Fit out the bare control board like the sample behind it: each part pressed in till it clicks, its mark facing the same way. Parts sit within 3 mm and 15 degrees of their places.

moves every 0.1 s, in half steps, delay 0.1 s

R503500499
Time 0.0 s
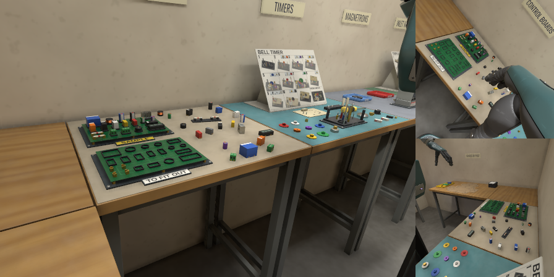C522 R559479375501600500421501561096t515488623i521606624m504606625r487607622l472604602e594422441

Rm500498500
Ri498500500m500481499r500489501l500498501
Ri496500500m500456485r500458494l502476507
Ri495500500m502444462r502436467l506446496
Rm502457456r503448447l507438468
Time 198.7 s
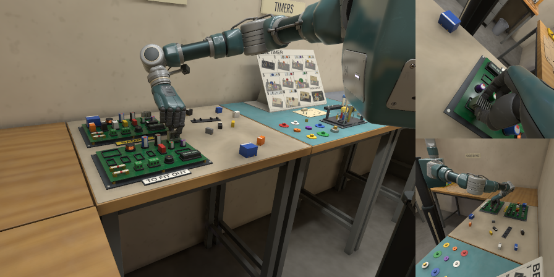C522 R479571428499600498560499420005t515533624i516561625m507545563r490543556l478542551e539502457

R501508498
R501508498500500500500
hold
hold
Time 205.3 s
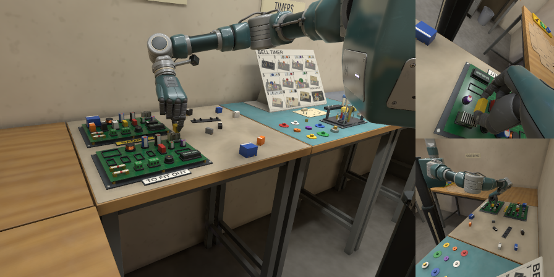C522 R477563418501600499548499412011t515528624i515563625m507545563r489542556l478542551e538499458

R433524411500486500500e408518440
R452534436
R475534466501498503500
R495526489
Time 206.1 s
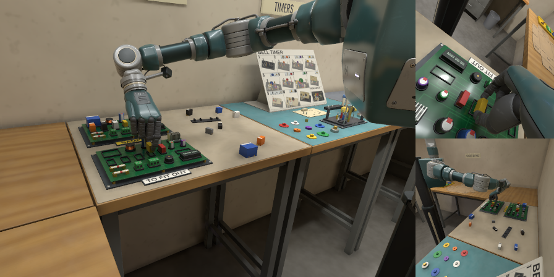C522 R466570404501600499554499416011t515528624i515563625m507545563r489542556l478542551e524504448

R501504498500498500500
R503508499500496500500
R504512498
R502510497
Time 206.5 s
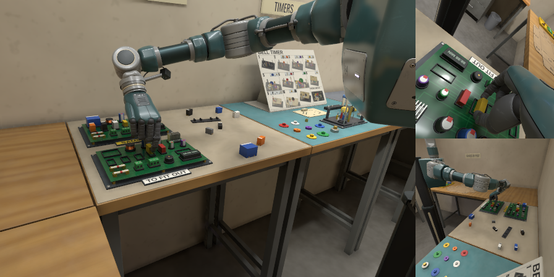C522 R466572405501600499555499417011t515528624i515563625m507545563r489542556l478542551e524505447

R502510497
R501510498
hold
hold
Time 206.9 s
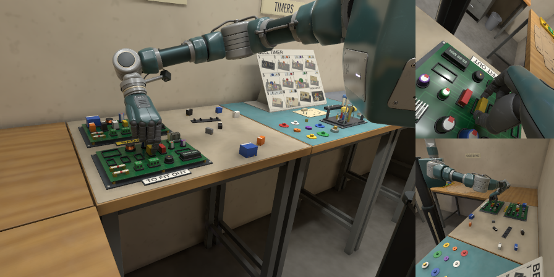C522 R466573405501600499556499417011t516528624i515563625m507545563r489542556l478542551e524505447

R499502497
R499498497
R499492497
R501490498
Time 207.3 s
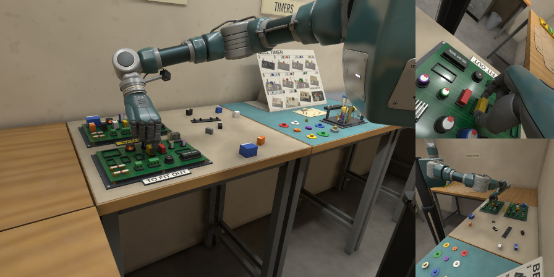C522 R466572404501600499556499417011t516528624i515564625m507545563r489542556l478542551e523505447

R504490498
hold
hold
hold
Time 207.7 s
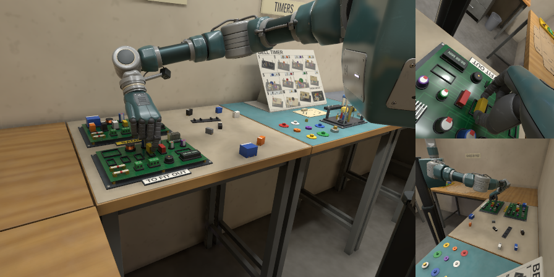C522 R466571404501600499556499417011t515528624i515564625m507545563r489542556l478542551e524504447

R501500498499500497500
R500500500498498496500
R501502498
R503504499
R504506498501500498500
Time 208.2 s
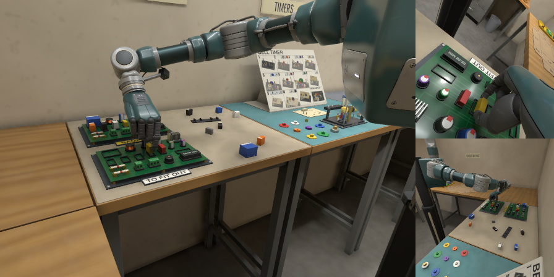C522 R466571405503600498556497417011t515528624i515564625m507545563r489542556l478542551e523505446

R503508499
R501510498
R501508498
R501506496
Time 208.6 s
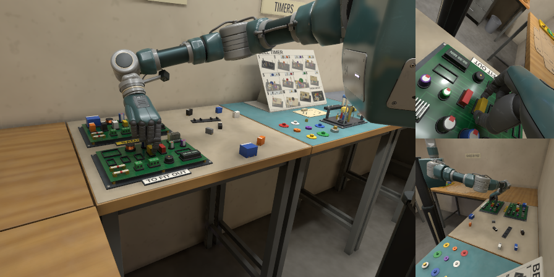C522 R466573405503600499556497417011t516528624i515564625m507545563r489542556l478542551e523506446

hold
hold
R502506497t502524492i504477492m500500501r500500501l501499501
R501510498t504538483i507465482
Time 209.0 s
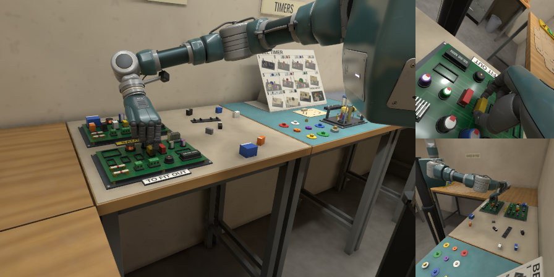C522 R466573405503600499556497417011t516528624i515563625m507545563r489542556l478542551e523506446

R503518499t504542479i508461478l501500500
R503524499i508460478r500501499
R504528501i508460477m500500499
R503532499t505540480l500500499
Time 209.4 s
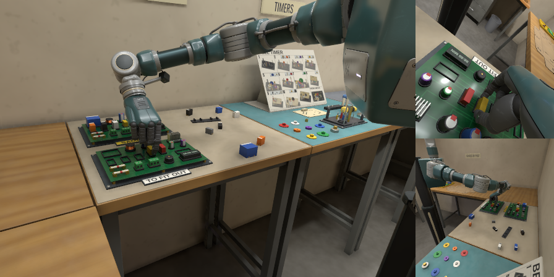C522 R466574405503600498556497417009t516530623i516564625m507545564r490543557l478542551e523507446

hold
hold
hold
R504518498t502521493i504477492
R502508497500500500500t499500500i500499500
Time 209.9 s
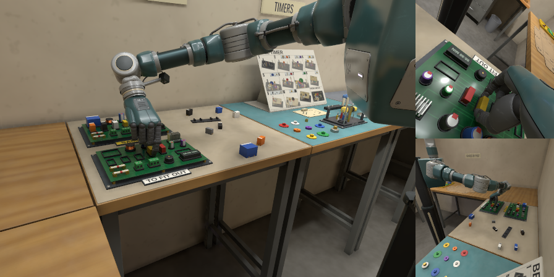C522 R466574405503600498556497417009t516531623i516564624m507545563r490543556l478542551e522507445

R501504498t500499500i500501500e499494502
R503496499t499499500i498502500
R506472499t500499500i500501500
R518452502t500498500i500501500
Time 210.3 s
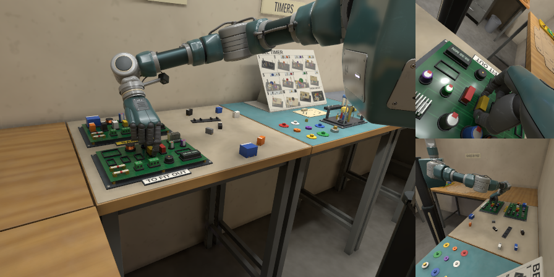C522 R466574405503600498556497417013t516528623i515568625m507545563r490543556l478542551e523505446

R553450519501498503500
R593464537502496501500t500496500m500499503r500498502l500499502
R625480551500490500500t499497501m500499506r500499504l500499503e605478566
R637492555500486500500t499497501i499501500r500497504l501497504e612478559
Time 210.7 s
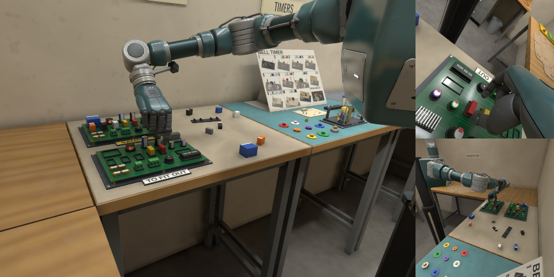C522 R478565411502600499558498418016t516526623i516568625m507544564r490542557l478541552e538500457

R641500555500480500500m499500506r500499506l501498505
R641502555500476500500m499500506r500500504l500500503
R640502557500474500500i500501500r500500504l500500503
R640502557502476501500m500500502
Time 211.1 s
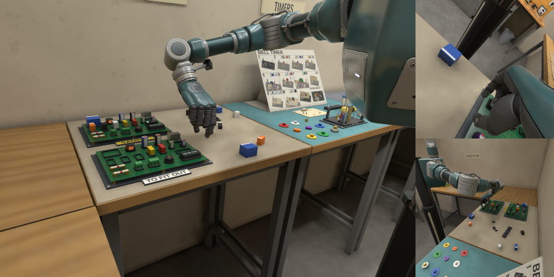C522 R506565423501600499569499427018t515523624i515570625m506543572r490541563l478540557e563497466

R640500557500478500500m500500501r500500502l501500502
R640502557500482500500m500500501r500500502
R630514555501486498500l501500501
R612526545501492498500
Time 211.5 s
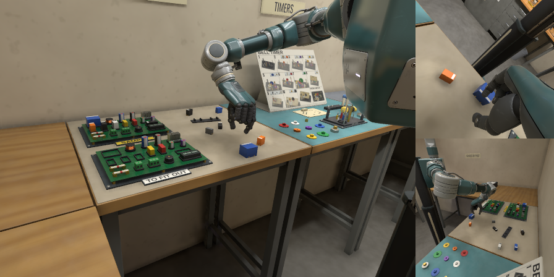C522 R534566435499600499578500438018t515523624i515570625m506543574r490540566l479540559e589491467

R571536527
R533536513
R508524503
hold
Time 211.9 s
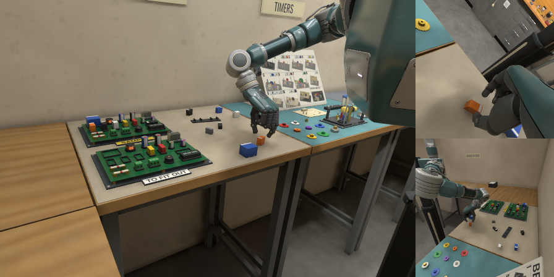C522 R547573440500600499580500439018t515523624i515570625m506543574r490540566l479539559e595489466

R499500497
hold
hold
R501512498500498500500t500505500i500496500
R501522498
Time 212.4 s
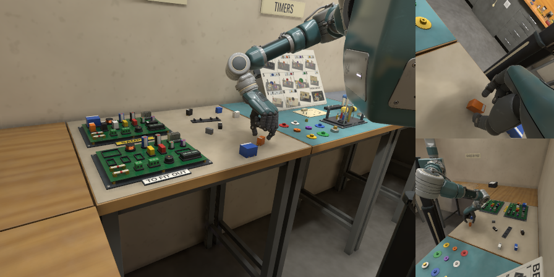C522 R547573440500600499580499439018t515523624i515570625m506543574r490540566l479539559e595489466

R501520498500498500500t500505500i500496500
Rt500504500i500496500
Rt500504500i500496500
Rt500504500i500496500
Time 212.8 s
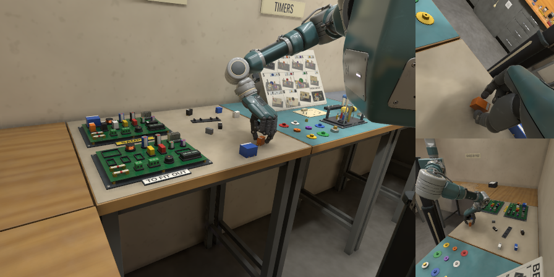C522 R547577441500600499580499440010t515529624i515566625m506543574r490540566l479539559e594490466

Rt499504500i500495500
Rt499504500i500495500
Rt500504500i501495500
Rt500501500i500499500
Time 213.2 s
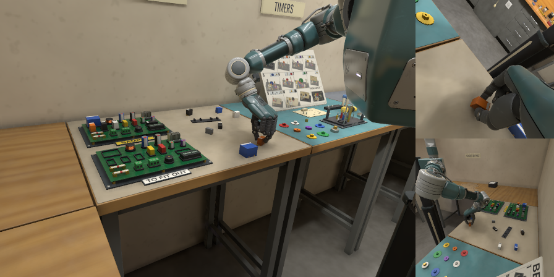C522 R547576441500600499580499440004t515533625i515561626m506543574r490540566l479539559e594490466

Rt501506498i501494498m500500499r500500499
Rt501511496i501489496m500500497r500500497l500500497
Rt501514495i502486495
Rm500500497r500500497l501500497
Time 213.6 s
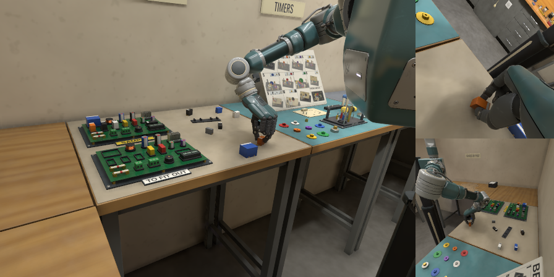C522 R547576441500600499580499440002t515534624i516560625m506544572r490540564l479539558e594490466

Rt501514495i502486495m500500497r500500497l501501498
R491486492500504500500m500500497l501501498
R474466482500510500500m500500497r500500497l500500498
R442444465500526500500t502513496m500500497r500500497l500500498
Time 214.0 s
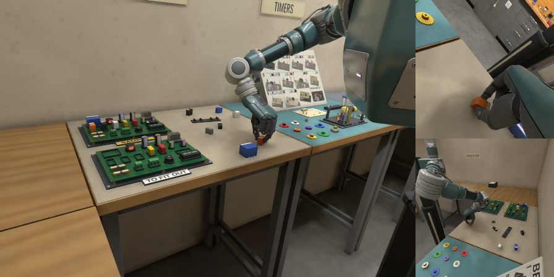C522 R546575440500600499579499439002t515535624i516560625m506544569r490540561l479540555e593490466

R404430449500548500500
R379440439500564500500m500500497r500501497l500501498
R368468434500574500500e429510508
R369490433500576500500m500500497
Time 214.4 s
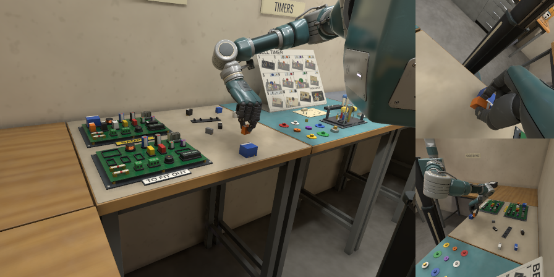C522 R526563430500600499554499416002t515535624i516560625m506544566r490541558l479540552e582492467

R368498434502578501500
R369500433501578503500m500501498r500501499l500501499
R369500433501580503500
R368500434499578502500e431508492
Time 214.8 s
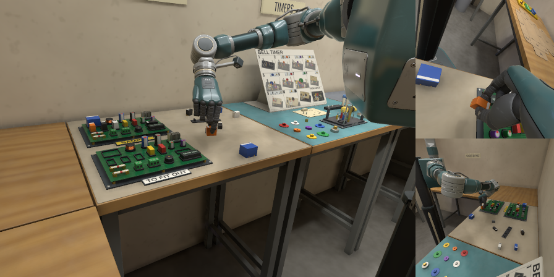C522 R499562417501600499503499400002t515535624i516560625m507545563r490541557l478541551e567495467

R366500433499578502500r499501499e424506487
R366500433501578503500e414502480
R368500432501578503500e410496475
R368506434501576503500e400494466
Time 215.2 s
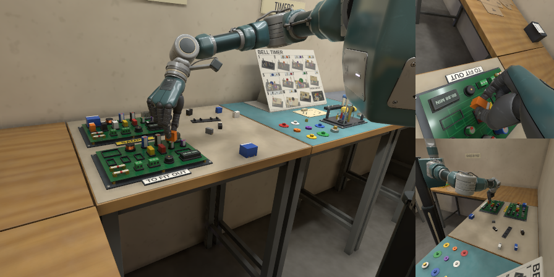C522 R473562404502600499451500413002t515535624i516560625m507545563r490542556l478542551e549496463

R370520435501574503500e392502453
R389532443502560504500e402512448
R420538458502540504500
R458532476502522504500
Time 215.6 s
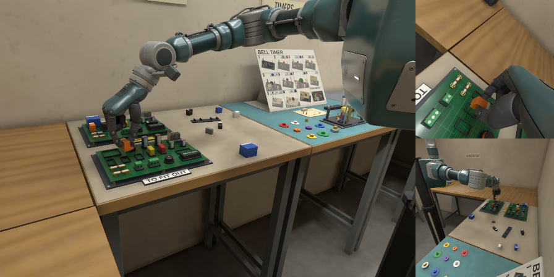C522 R448566391501600499418500443002t515535624i516560625m507545563r490542556l478542551e530497453

R484518492
R498506499501502503500
hold
hold
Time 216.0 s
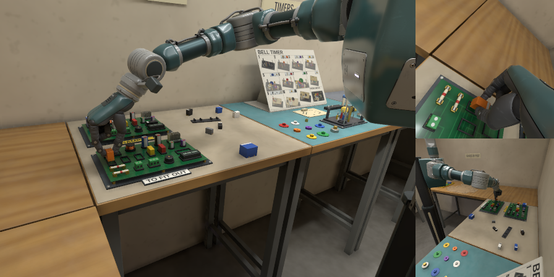C522 R445570390500600499414499448002t515535624i516560625m507545563r490542556l478542551e528499452

hold
hold
hold
R504500498
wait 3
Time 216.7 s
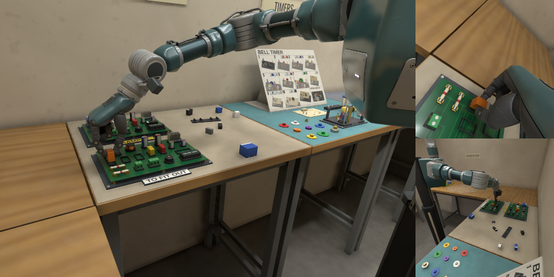C522 R445570390500600499414499448002t515535624i516560625m507545563r490542556l478542551e529499452

R503504499499502502500
R503508499499502504500
R503510499
R501510498
R501510498
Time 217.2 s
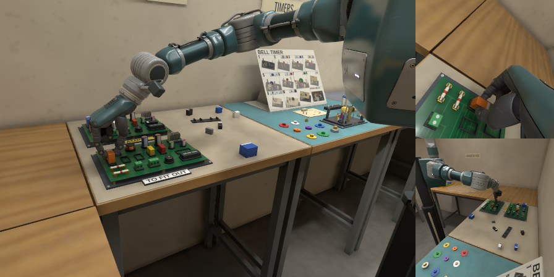C522 R445572390498600499414497449002t515535624i516560625m507545563r490542556l478542551e529500452

R502510497
hold
hold
R503508499t502518494i503482493r500501500
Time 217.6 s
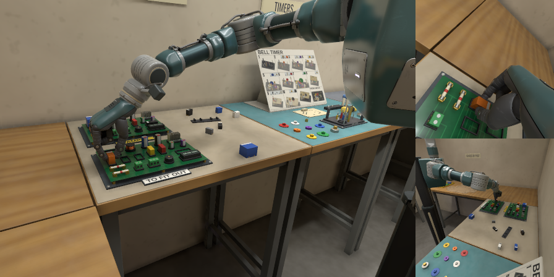C522 R445573390497600498414497449002t515535624i516559625m507545563r490542556l478542551e529501452

R504512498t504531486i506470485m500500501r500500501l501500501
R507520500t506541477i509461476
R509528501i509460475
R508534503r500501499
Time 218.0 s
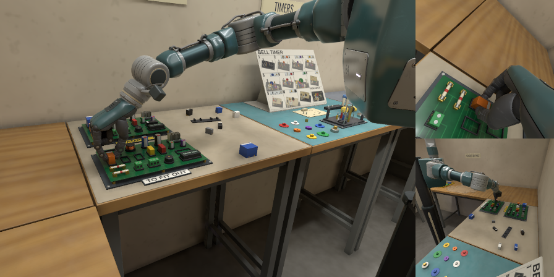C522 R445573390497600498414496449001t515536623i516559625m507545564r490542557l479542552e530501452

R508536503t506540477m500500499l500500499
hold
R506536502
hold
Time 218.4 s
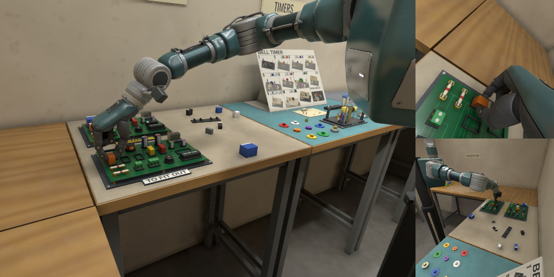C522 R445574390495600498414495449000t515538623i516560625m507545563r490543556l478542551e530502452

hold
R504522501t503521491i504477491
R504512498501500498500t500499500i500499500
R504506498i499501500
R505498496500500500500t499499500i499502500
